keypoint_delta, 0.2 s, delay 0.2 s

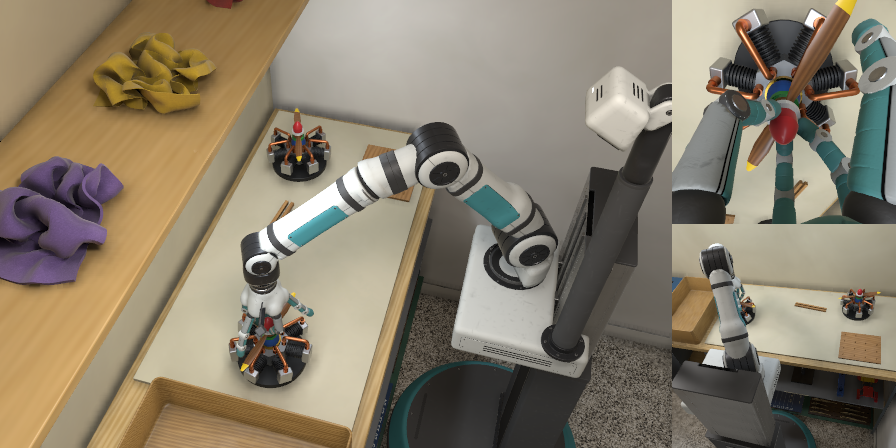R -157 1328 898, 0 100 0, -58 0 81, 22, tips 0 -19 146, 89 -29 145, 12 14 146, -11 16 146, -95 -30 143. Base. Camera 1487, 0 74 67, 100 0 0

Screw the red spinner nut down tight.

R500499500471501508531501493t500510495i500500500m491492494r506493496l495498496 B500500500
